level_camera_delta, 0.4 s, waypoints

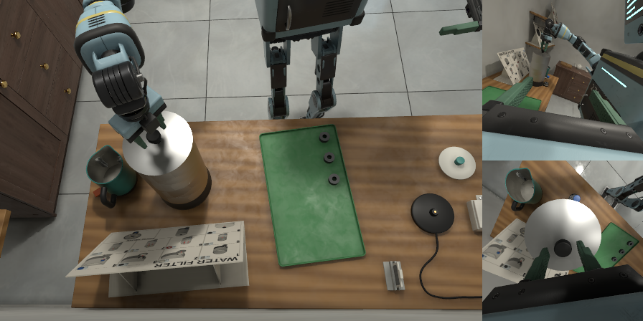R -255 763 370, 0 100 1, 64 0 77, 53. L 408 678 627, -99 9 -11, -12 -12 99, 110. Base. Camera 1148, -6 93 36, 100 6 0

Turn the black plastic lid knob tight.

R505454508482500496500 L500500500
